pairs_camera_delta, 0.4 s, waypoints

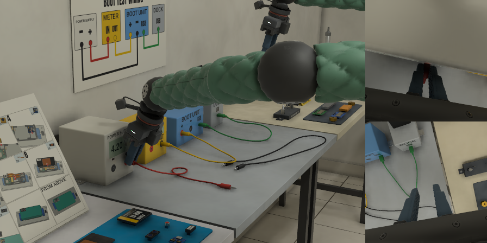R 277 -230 2005, -23 89 39, 52 -23 82, 26. L -137 100 1623, -38 81 44, 48 -23 84, 11. Base. Camera 1349, 1 -96 -27

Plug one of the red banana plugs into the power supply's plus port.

R: position x=-25 y=+50 z=-69 rotation rx=+0.7 ry=+25.9 rz=+8.3 | L: position x=+0 y=+0 z=-1 rotation rx=+0.4 ry=-0.1 rz=+0.4 grip=+15 | base forward=+0 left=+0 turn_left=+0.0
